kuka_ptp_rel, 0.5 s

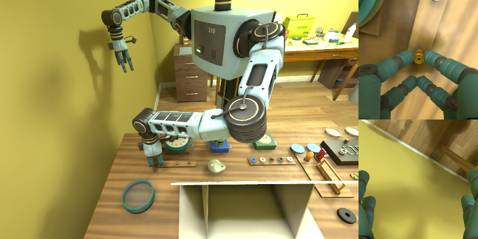R joints -20 111 22 116 108 -82 -58, 404 -349 1117, 0 0 -100, 0 100 0, 112, tips 19 -66 131, 19 66 131, -19 66 131, -19 -66 131. L joints 64 37 -88 91 -111 77 130, 471 148 882, 0 0 -100, 28 96 0, 9, tips 19 13 131, 19 -12 131, -19 -8 131, -19 5 131. Torso joints 793. Base. Camera 560 572 1444, -34 -69 -64, -87 49 -6

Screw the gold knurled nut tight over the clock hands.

R: PTP_REL {A1 0.09, A2 -0.01, A3 0.02, A4 -0.02, A5 0.05, A6 -0.10, A7 -0.02}
L: PTP_REL {A1 4.54, A2 3.70, A3 1.32, A4 14.32, A5 2.94, A6 6.87, A7 13.81}
L: GRIP(0.0)
